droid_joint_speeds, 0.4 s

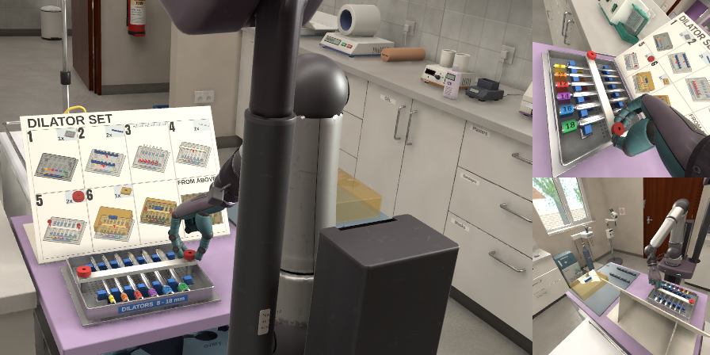R joints 1 7 -14 120 50 42 -89, 450 9 57, -1 0 -100, 76 64 -1, 18, tips 14 29 124, 24 63 126, 6 63 125, -10 42 56, -22 42 51. Torso joints 610. Base. Camera -612 480 679, 80 -47 -36, -48 -87 8

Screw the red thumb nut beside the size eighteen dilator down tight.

[-0.27, -0.18, 0.09, 0.18, -1.10, -0.71, 2.05, 0.96, -0.001, -0.004, 0.002, 0.000, 0.000, 0.000, 0.000, 0.003, 0.001, 0.001, 0.004, -0.004, 0.000, 0.000, 0.000, 0.000, 0.000, 0.000, 0.000]
